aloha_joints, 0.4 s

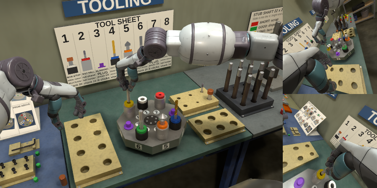R joints 114 24 -87 86 62 -58 39, 867 75 222, 4 3 -100, 87 49 5, 1, tips 22 47 153, 34 68 154, 9 69 154. L joints 109 67 -78 99 105 -61 -31, 727 332 247, 0 1 -100, -53 85 0, 56, tips 21 -20 153, 34 -96 155, 9 -96 155. Torso joints 426. Base. Camera 64 318 766, 77 -29 -57, -37 -93 -4
[1.905, 1.177, -1.361, 1.735, 1.829, -1.071, -0.539, 0.47, 0.021, -0.020, 0.153, 0.034, -0.096, 0.155, 0.009, -0.096, 0.155, 1.989, 0.426, -1.523, 1.499, 1.090, -1.005, 0.673, 0.01, 0.022, 0.047, 0.153, 0.034, 0.068, 0.154, 0.009, 0.069, 0.154, 0.426, 0.000, 0.000, 0.000]

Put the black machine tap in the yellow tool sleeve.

[1.905, 1.177, -1.361, 1.735, 1.828, -1.071, -0.539, 0.47, 0.021, -0.020, 0.153, 0.034, -0.096, 0.155, 0.009, -0.097, 0.155, 1.982, 0.427, -1.524, 1.499, 1.083, -1.000, 0.675, 0.00, 0.022, 0.057, 0.150, 0.032, 0.062, 0.152, 0.008, 0.064, 0.153, 0.426, 0.000, 0.000, 0.000]
